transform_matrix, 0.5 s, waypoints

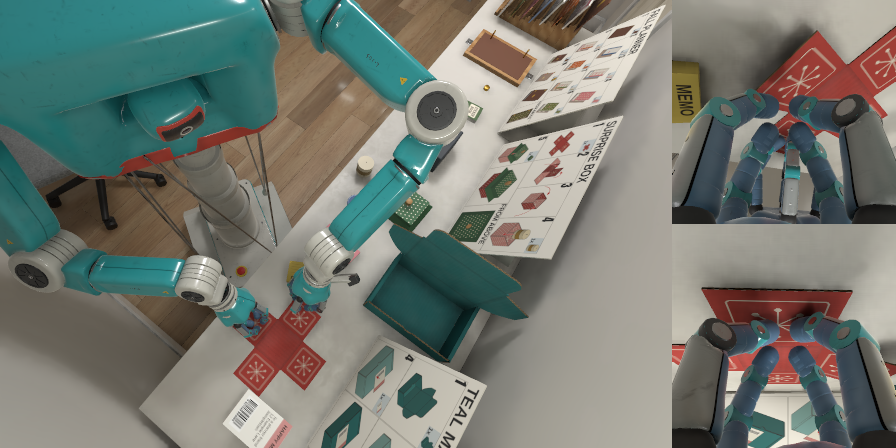R 464 -6 18, 42 24 -88, 19 92 34, 14, tips 0 -14 122, 15 0 123, 0 14 123, -14 0 123. L 472 107 60, 18 -33 -93, 88 47 1, 15, tips 0 14 123, 14 0 123, 0 -15 123, -14 0 123. Base. Camera 575 76 856, -29 21 -93, 41 91 8
right matrix: -0.888 0.192 0.417 0.464 0.311 0.920 0.240 -0.006 -0.338 0.343 -0.877 0.018; gripper: 0.014; thumb: 0.000 -0.014 0.122; index: 0.015 0.000 0.123; middle: 0.000 0.014 0.123; ring: -0.014 0.000 0.123
left matrix: -0.432 0.883 0.180 0.472 0.820 0.469 -0.328 0.107 -0.374 0.006 -0.927 0.060; gripper: 0.015; thumb: 0.000 0.014 0.123; index: 0.014 0.000 0.123; middle: 0.000 -0.015 0.123; ring: -0.014 0.000 0.123
base: 0.000 0.000 0.000

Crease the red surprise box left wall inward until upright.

right matrix: -0.891 0.200 0.406 0.464 0.312 0.922 0.230 -0.009 -0.329 0.332 -0.884 0.007; gripper: 0.024; thumb: 0.000 -0.022 0.127; index: 0.023 0.000 0.128; ring: -0.015 0.000 0.123
left matrix: -0.437 0.882 0.178 0.473 0.819 0.472 -0.326 0.108 -0.371 0.004 -0.929 0.027; gripper: 0.016; index: 0.014 0.000 0.124; middle: 0.000 -0.014 0.122
base: -0.001 0.000 0.000
